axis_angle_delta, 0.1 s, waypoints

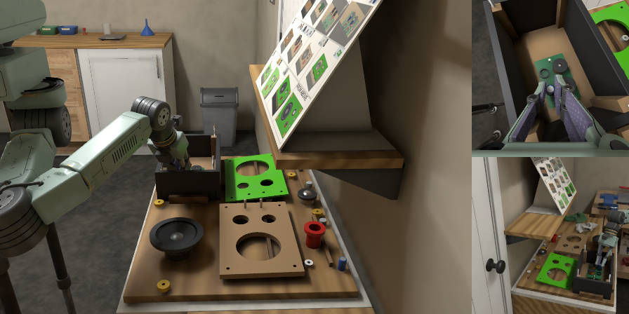R 550 66 84, 18 52 -84, 95 -33 1, 15. Base. Camera 680 -913 590, 2 90 -44, 100 -2 0

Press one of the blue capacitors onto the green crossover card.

position: 0.0 0.0 -1.1; rotation: -0.32 0.13 -0.94 0.7; gripper: 0.0
base: 0.0 0.0 0.0
